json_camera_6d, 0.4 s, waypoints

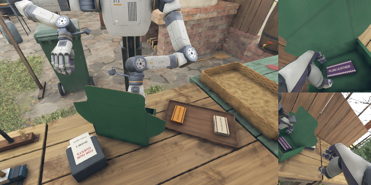R -318 -100 677, 5 93 36, 8 36 -93, 35, tips 15 22 124, 21 72 126, 4 72 125, -13 72 122, -27 74 109. L -30 98 665, -1 76 65, -1 -65 76, 64, tips 15 -7 124, 24 -86 125, 6 -86 125, -10 -40 66, -21 -39 60. Base. Camera 605, -2 -75 -66
{"right": {"position": [-0.318, -0.100, 0.677], "rotation": [0.996, -0.070, 0.054, 0.076, 0.356, -0.931], "gripper": 0.035, "thumb": [0.015, 0.022, 0.124], "index": [0.021, 0.072, 0.126], "middle": [0.004, 0.072, 0.125], "ring": [-0.013, 0.072, 0.122], "little": [-0.027, 0.074, 0.109]}, "left": {"position": [-0.030, 0.098, 0.665], "rotation": [-1.000, -0.003, -0.015, -0.009, -0.652, 0.758], "gripper": 0.064, "thumb": [0.015, -0.007, 0.124], "index": [0.024, -0.086, 0.125], "middle": [0.006, -0.086, 0.125], "ring": [-0.010, -0.040, 0.066], "little": [-0.021, -0.039, 0.060]}, "base": [0.000, 0.000, 0.000]}

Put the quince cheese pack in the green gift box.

{"right": {"position": [-0.318, -0.100, 0.678], "rotation": [0.996, -0.069, 0.055, 0.076, 0.357, -0.931], "gripper": 0.035, "thumb": [0.015, 0.021, 0.124], "index": [0.021, 0.073, 0.125], "middle": [0.004, 0.072, 0.125], "ring": [-0.013, 0.072, 0.122], "little": [-0.027, 0.074, 0.109]}, "left": {"position": [0.043, 0.059, 0.645], "rotation": [-0.949, 0.153, -0.276, -0.311, -0.600, 0.737], "gripper": 0.066, "thumb": [0.015, -0.006, 0.124], "index": [0.024, -0.086, 0.125], "middle": [0.007, -0.087, 0.125], "ring": [-0.010, -0.040, 0.066], "little": [-0.021, -0.039, 0.060]}, "base": [0.000, 0.000, 0.000]}
